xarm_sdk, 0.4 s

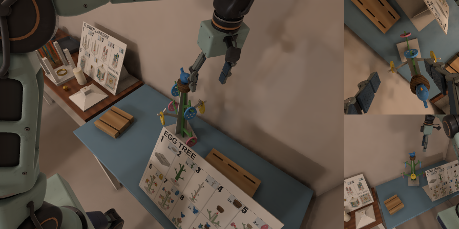R 571 12 416, 6 12 -99, -92 38 -1, 90. Base. Camera 189 -236 780, 45 47 -76, 73 -68 1
arm.set_servo_cartesian([570.9, 11.6, 415.7, -179.5, 7.9, -112.3])
arm.set_gripper_position(553)
base.move(0.0, 0.0, 0.0)

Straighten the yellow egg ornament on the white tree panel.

arm.set_servo_cartesian([538.0, 40.4, 473.5, -180.0, 7.7, -112.3])
base.move(0.0, -0.3, 0.0)
